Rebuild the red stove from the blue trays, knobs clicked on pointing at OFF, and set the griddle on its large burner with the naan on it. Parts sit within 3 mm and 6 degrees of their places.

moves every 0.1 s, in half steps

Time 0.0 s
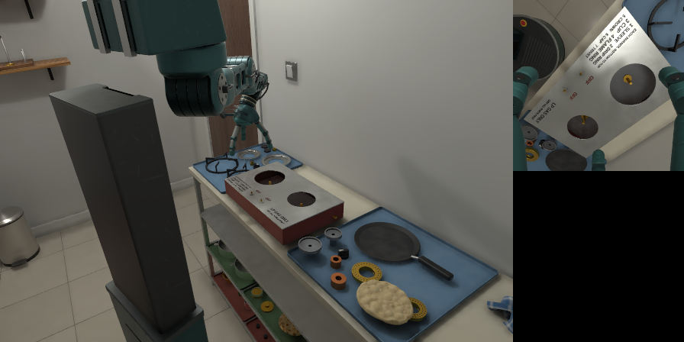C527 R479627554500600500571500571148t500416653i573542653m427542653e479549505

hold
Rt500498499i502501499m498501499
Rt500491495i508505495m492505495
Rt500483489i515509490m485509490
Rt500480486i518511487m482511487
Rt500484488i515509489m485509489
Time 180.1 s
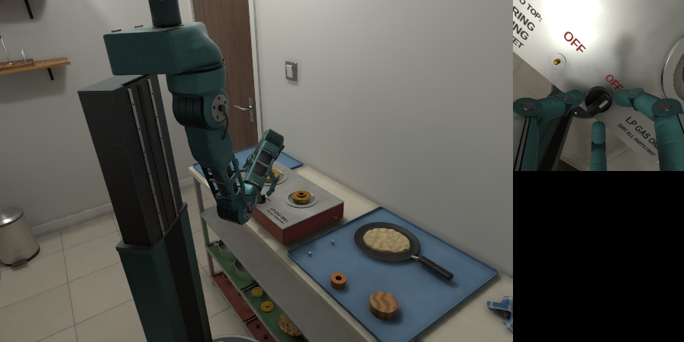C527 R488664526501600501573501432042t500471653i525515652m475515652e469637463

R516454483521486488500t500492500i508504500m492504500
R526466471530478480500t500492500
R533480459538470472500
R539492452539464462500
R541498448535462454500
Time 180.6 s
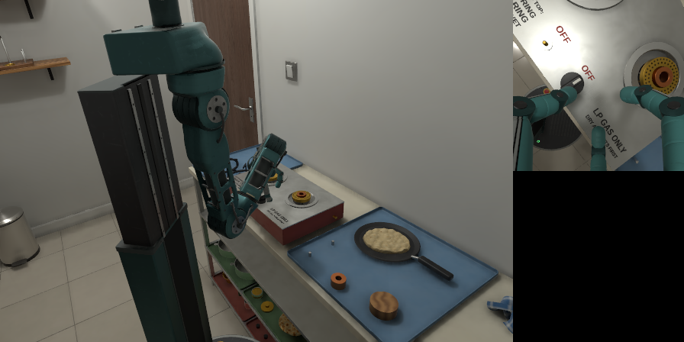C527 R496657517520592534588499452059t500462653i533519652m467519652e464639451

R541500448528462448500
R540502446517462445500
R541504444506464441500
R541504444496468437500
R540504442487468437500
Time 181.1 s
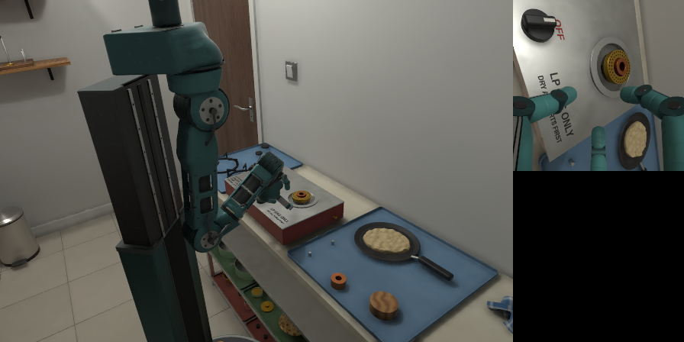C527 R508657503548570553587455481059t500462653i533519652m467519652e448639438

R541502439475470441500
R540502437464472446500
R539504440455474451500
R539508440449476456500
R540514442446476462500
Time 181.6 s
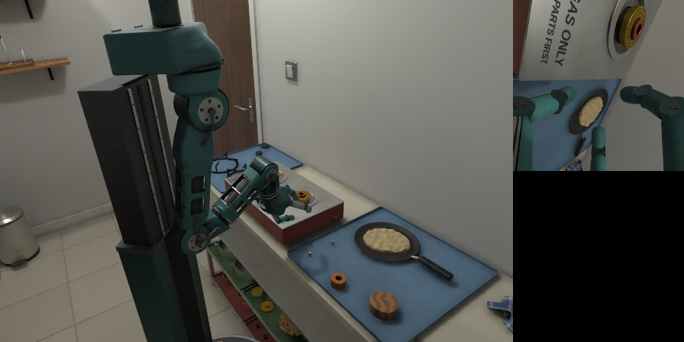C527 R519658487565562544558422524059t500462653i533519652m467519652e441637435

R539520440442476469500
R539526440439474477500
R540528442437474485500
R540526442436472492500
R540524442436470501500
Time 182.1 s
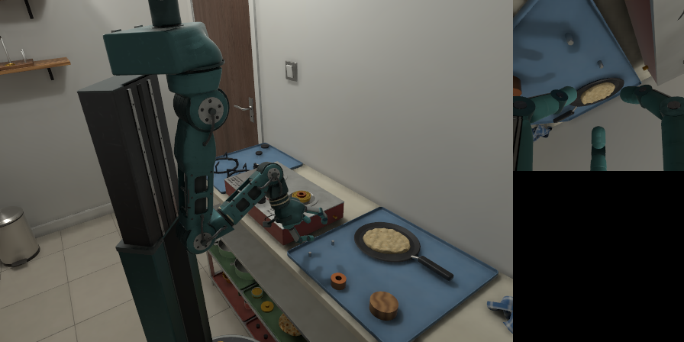C527 R529666470566571525534443575059t500462653i533519652m467519652e444638436

R539524440439468512500
R539524440445466523500
R539524438451464531500
R539522438456460537500
R538522437463458543500
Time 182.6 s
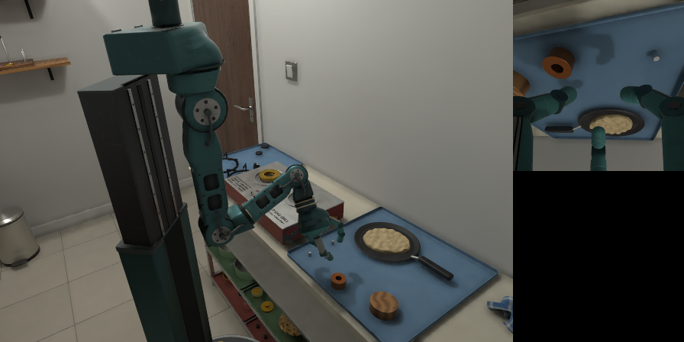C527 R538672453539592506511489599059t500462653i533519652m467519652e457640445

R534522434470456546500
R530522434478456546500
R525520438487458542500
R518514451494466532500
R510510466497478521500
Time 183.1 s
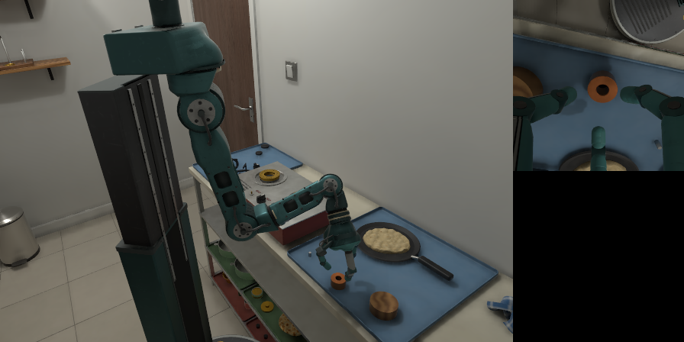C527 R544678437503600501477500597059t500462653i533519652m467519652e474638447

R505504484498490510500
hold
hold
R499500503500500500500
hold
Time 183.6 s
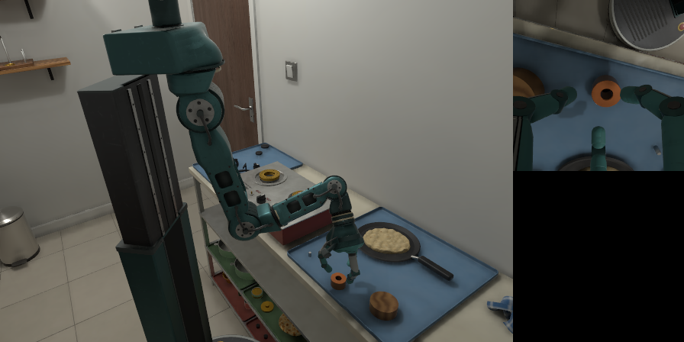C527 R544678436500600500474500597059t500462653i533519652m467519652e476638447

R497504504
R494508505
R488518508
R489526510
R493530508
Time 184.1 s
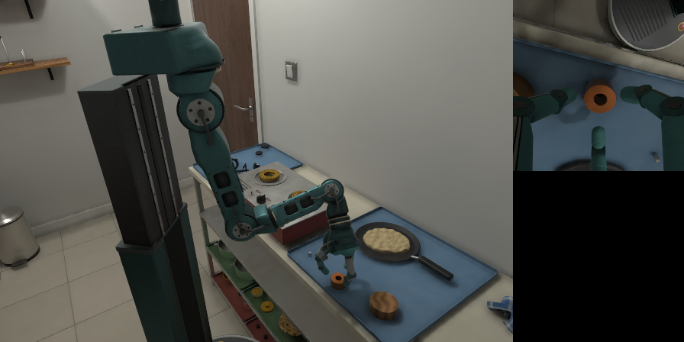C527 R542682438500600500474500597059t500462653i533519652m467519652e474638447

R497530504
R500524500
R499516498
hold
hold
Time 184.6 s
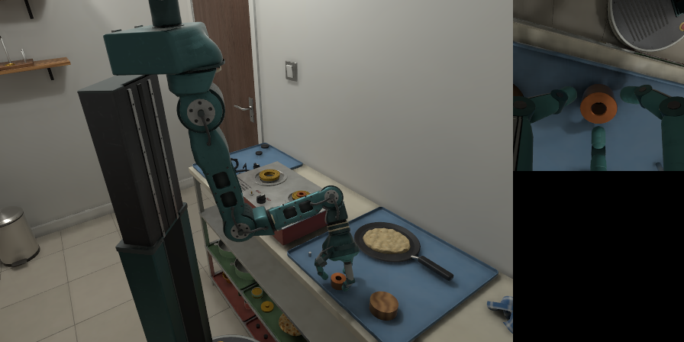C527 R542687438500600500474500597059t500462653i533519652m467519652e472639447

hold
Rt500505500i496498500m504498500
hold
Rt500505500i496498500m504498500
Rt500505500i496498500m504498500
Rt500505500i496498500m504498500
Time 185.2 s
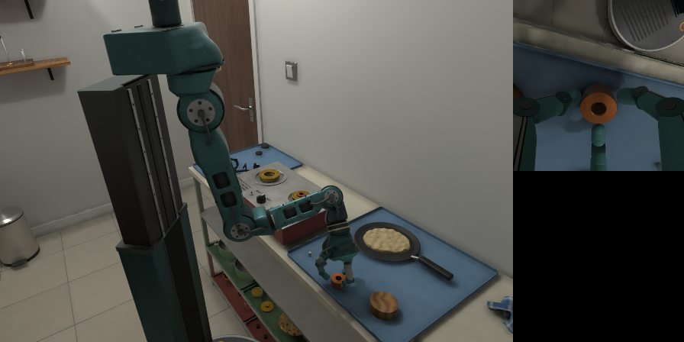C527 R542687438500600500474500597048t500468653i528516652m472516652e472639447

Rt500505500i496498500m504498500
Rt500505500i496498500m504498500
Rt500500499i496498500m504498500
Rt500504499i496498499m504498499
Rt500509497i490494496m510494496
Rt500514495i484491493m515491493
Rt500514494i484491492m516491492
Rt500513495m516491493
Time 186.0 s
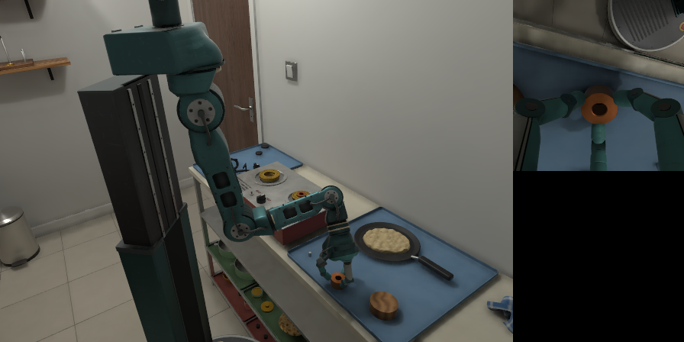C527 R542687438500600500474500597038t500474652i525514652m476514652e472639447

Ri484491493
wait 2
R500494500
R500484500
R501466502
R501450502
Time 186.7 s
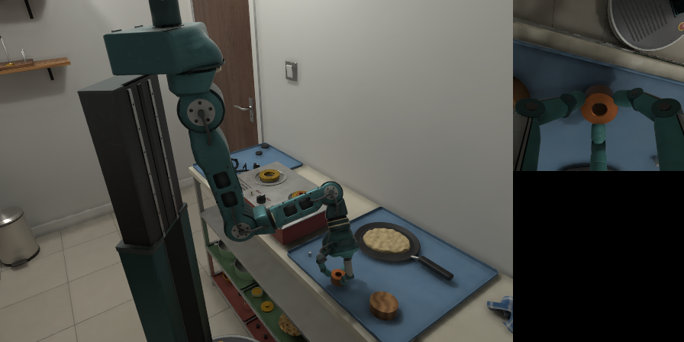C527 R542682438500600500474500597038t500474652i524514652m476514652e473638447

R500438500
R500434500
R500446500
R500466500
R500484500
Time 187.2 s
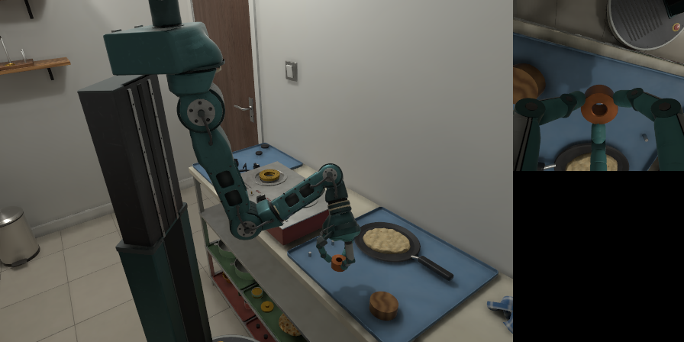C527 R542669438500600500474500597038t500474652i524514652m476514652e477638447

hold
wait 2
B499500498
B494500491
B488500481
B481501470
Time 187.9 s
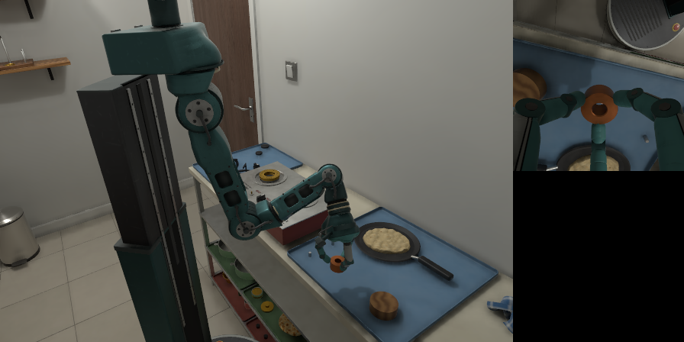C527 R540670436500600500476500597038t500474652i524514652m476514652e475638447

R495496498 B474501461
B468501453
B463502445
B459502436
R498498501 B455503431
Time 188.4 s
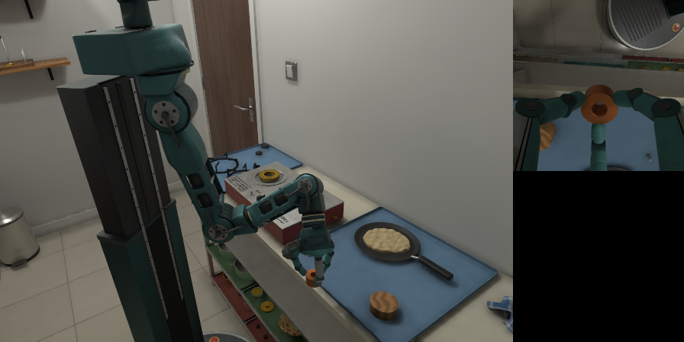C527 R519669423500600500495500600038t500474652i524514652m476514652e457638446

B452503426
R497498499 B449504422
B447504420
B445504418
B445504418
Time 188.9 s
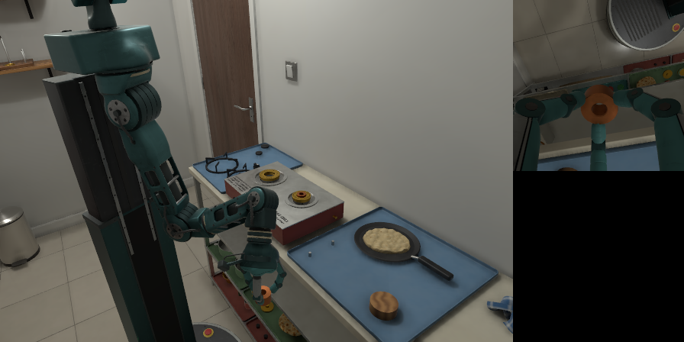C527 R482669411500600500523500597038t500474652i524514652m476514652e430638451

B446505418
B448504420
B450504426
B453504430
B457503435
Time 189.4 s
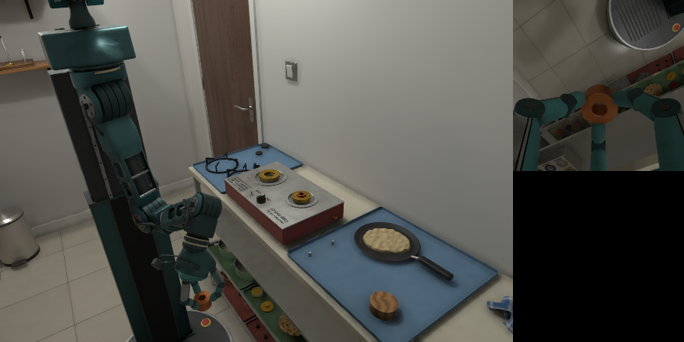C527 R443669410500600500551500586038t500474652i524514652m476514652e405638463

B462503443
R503500501 B466502450
B471502458
B477502468
B484501476
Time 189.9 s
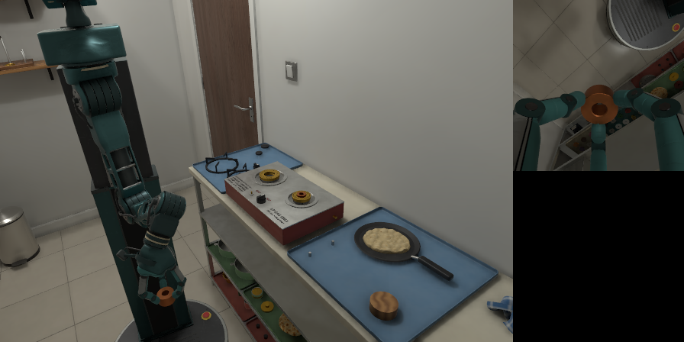C527 R420669416500600500565500576038t500474652i524514652m476514652e392638474

R504500498 B491501486
B496501494
B495501499
B487501502
B477501505
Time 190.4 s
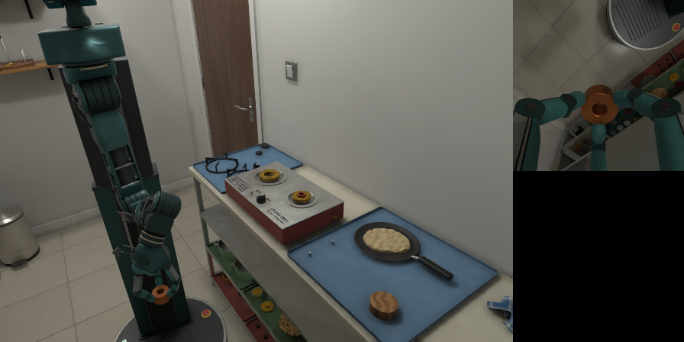C527 R417670418500600501567500574038t500474652i524514652m476514652e390638478

B468501511
B460500516
B452500520
R501498502 B446499521
B441499522
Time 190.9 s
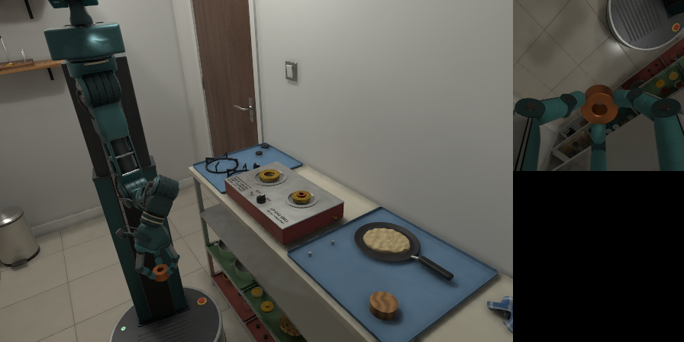C527 R412669441500600500564500577038t500474652i524514652m476514652e383638500

B436498523
B432498523
B429498523
R499498503 B428498522
B429497522
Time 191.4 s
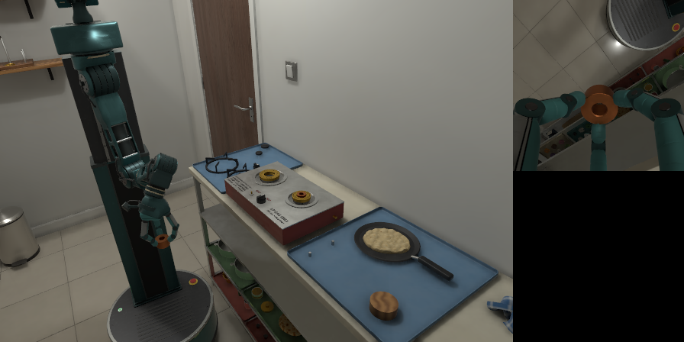C527 R404669478500600500559500581038t500474652i524514652m476514652e371638534

B429497521
B431498518
B435498516
B439498516
B444498514
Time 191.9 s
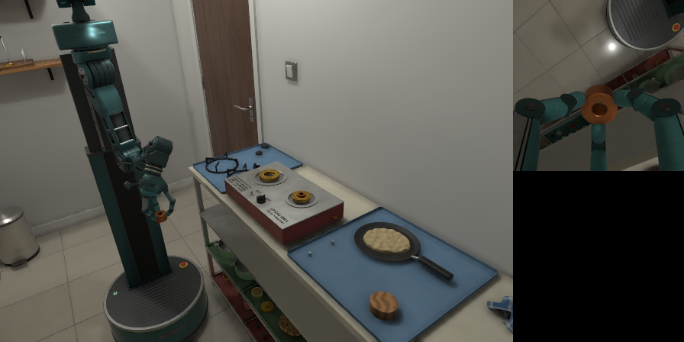C527 R394669514500600500553500585038t500474652i524514652m476514652e356638567

B450498511
B458499509
B466499507
B474499505
Rt500512496i484492493m516492493 B482499504
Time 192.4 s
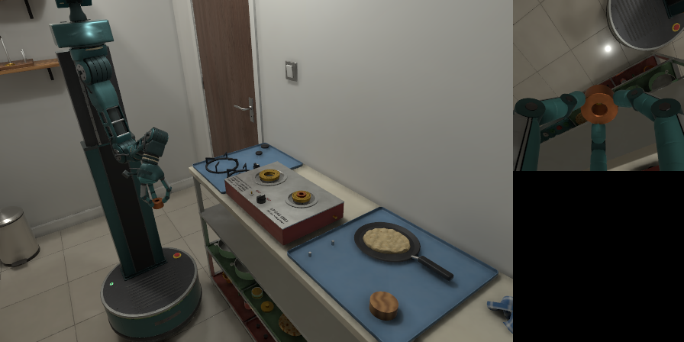C527 R386669535500600500549500587038t500474652i524514652m476514652e347638587

B491499500
Ri484492493m516492493
Rt500512495i484492493m516492493
Ri484492493m516492493
Ri484492493m516492493
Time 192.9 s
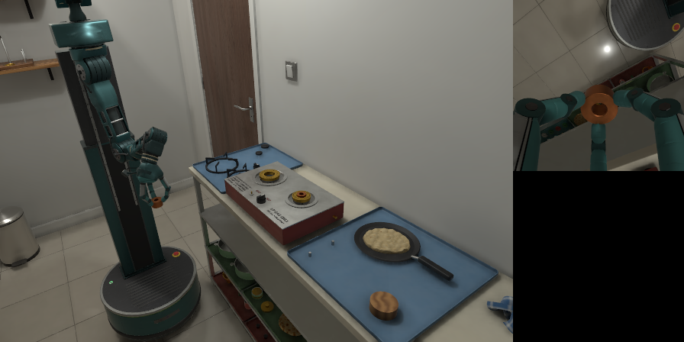C527 R385669536500600500549500587038t500474652i524514652m476514652e345638588

Ri484492493m516492493
Ri484492493m516492493
Ri484492493m516492493
Ri484492493m516492493
Ri484492493m516492493
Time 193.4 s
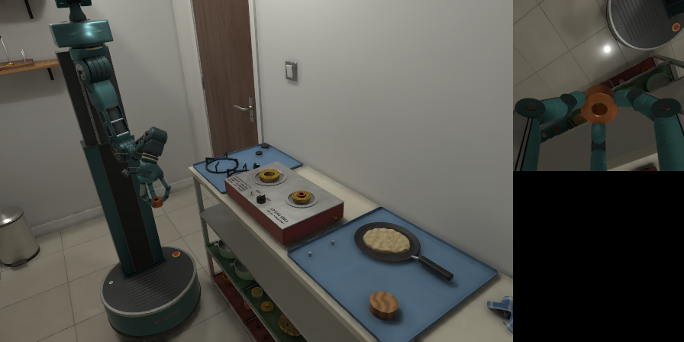C527 R385669537500600500549500587038t500474652i524514652m476514652e345638588

Ri484492493m516492493
Ri484492493m516492493 B500500501
Ri484492493m516492493 B500500504
Ri484492493m516492493 B501500511
Ri484492493m516492493 B502500519
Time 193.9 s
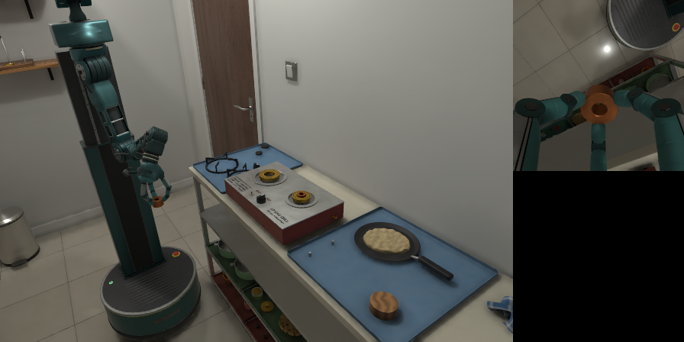C527 R386669537500600500548500588038t500474652i524514652m476514652e346638589

Ri484492493m516492493 B502500527
Ri484492493m516492493 B502500534
R501498502i484492493m517492493 B503500540
Ri484492493m517492493 B504500546
Ri484492493m517492493 B504500552
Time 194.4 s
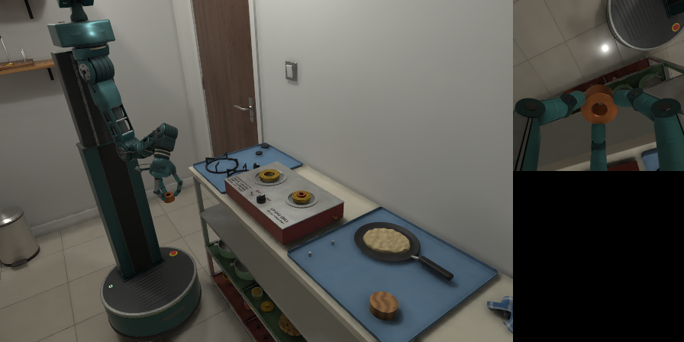C527 R396669545500600500537500593038t500474652i524514652m476514652e350638591

Ri484492493m516492493 B505500558
Ri484492493m517492493 B505500563
R501500502i484492493m517492493 B505500568
Ri484492493m517492493 B506500572
Ri484492493m517492493 B507500576
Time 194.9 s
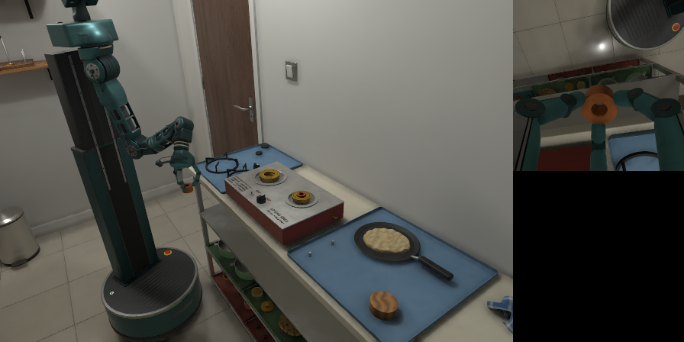C527 R413669563500600500514500599038t500474652i524514652m476514652e357638597

Ri484492493m517492493 B507500580
Ri484492493m517492493 B506500584
Ri484492493m517492493 B507500586
Ri484492493m517492493 B507500587
Ri484492493m517492493 B507500589
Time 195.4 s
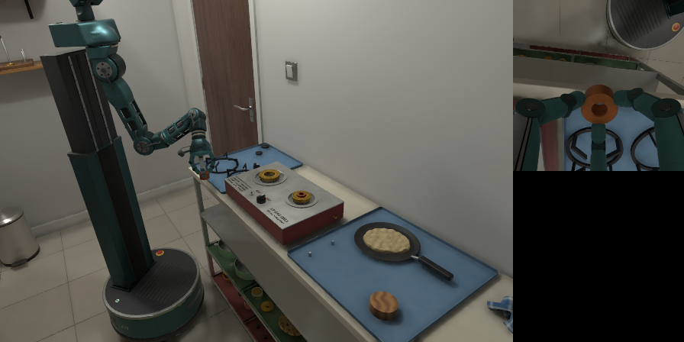C527 R427669591500600500484500599038t500474652i524514652m476514652e363638606

R501498502i484492493m517492493 B507500589
Ri484492493m517492493 B508500588
R500498500i484492493m517492493 B508500588
Ri484492493m517492493 B507500588
Ri484492493m517492493 B507500585
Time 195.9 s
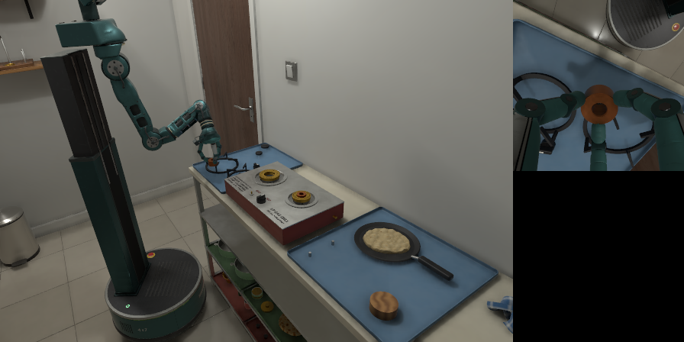C527 R432669623500600500454500589038t500474652i524514652m476514652e367638618

Ri484492493m517492493 B507500582
Ri484492493m517492493 B506500578
Ri484492493m517492493 B506500575
Ri484492493m517492493 B506500569
Ri484492493m517492493 B506500564
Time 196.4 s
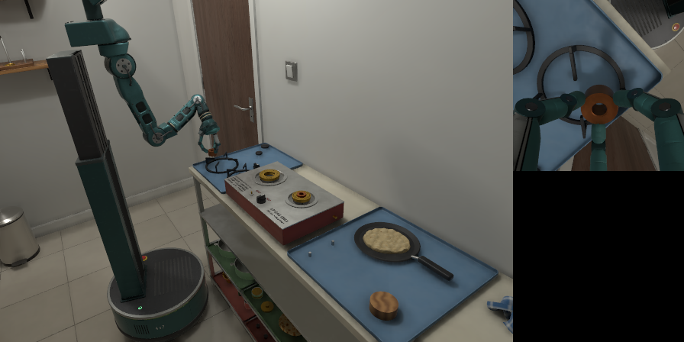C527 R428669651500600500431500573038t500474652i524514652m476514652e367638629

Ri484492493m517492493 B505500560
Ri484492493m517492493 B505500554
Ri484492493m517492493 B504500548
R501498497i484492493m517493493 B504500541
Ri484492493m517493493 B503500534
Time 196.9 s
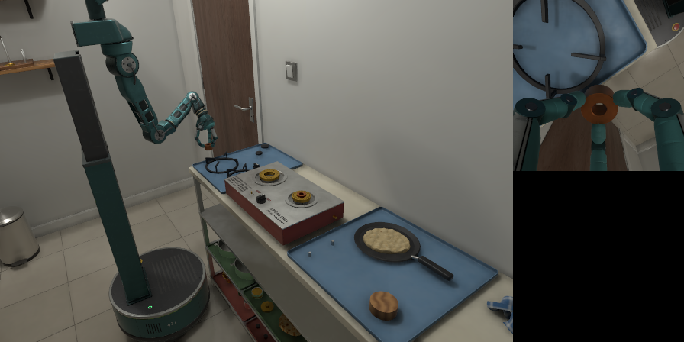C527 R420669670500600500419500558038t500474652i524514652m476514652e365638636

Ri484492493m517493493 B503500527
Ri484492493m517493493 B502500520
Ri484492493m517493493 B501500512
R499500498i484492493m517493493
Ri484492493m517493493
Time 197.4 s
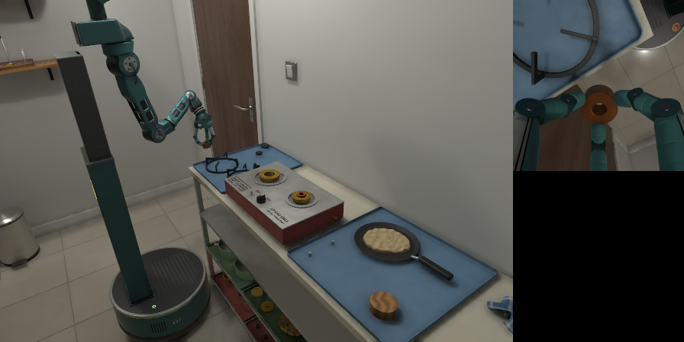C527 R417669676500600500415500553038t500474652i524514652m476514652e364638638

Ri484492493m517493493
Ri484492493m517493493
Ri484492493m517493493
Ri484492493m517493493
Ri484492493m517493493
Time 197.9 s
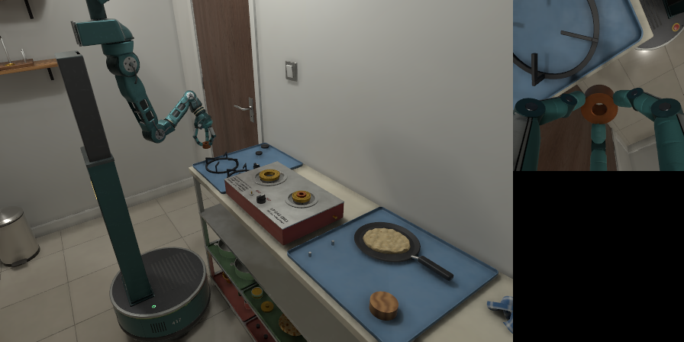C527 R417669675500600500415500553038t500474652i524514652m476514652e364638638

R500498500i484492493m517493493
Ri484492493m517493493
Ri484492493m517493493
Ri484492493m517493493
R506496499i484492493m517493493
R518490500500504500500i484492493m517493493
R537480497500508500500i484492493m517493493
R560468495500512500500i484492493m517493493
